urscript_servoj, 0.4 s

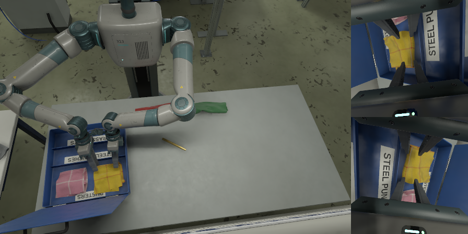R joints 83 53 -100 119 50 -64 -19, 638 -248 928, 49 9 -86, 86 7 50, 31. L joints 86 0 -104 95 52 -77 16, 631 -145 924, 51 -9 -86, -86 -7 -50, 30. Torso joints 752. Base. Camera 953 91 2045, -45 8 -89, 11 99 4
servoj([1.4460, 0.9231, -1.7406, 2.0785, 0.8784, -1.1191, -0.3256]) # right
rq_move(193) # right
servoj([1.4982, 0.0010, -1.8105, 1.6585, 0.9128, -1.3401, 0.2819]) # left
rq_move(196) # left
set_torso([0.752])
set_base([0.000, 0.000, 0.0000])

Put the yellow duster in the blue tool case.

servoj([1.5367, 0.9529, -1.7134, 2.1423, 1.0360, -1.1994, -0.3588]) # right
servoj([1.5673, 0.0074, -1.7514, 1.7164, 1.0372, -1.3928, 0.2805]) # left
rq_move(188) # left
set_base([0.000, 0.000, -0.0001])
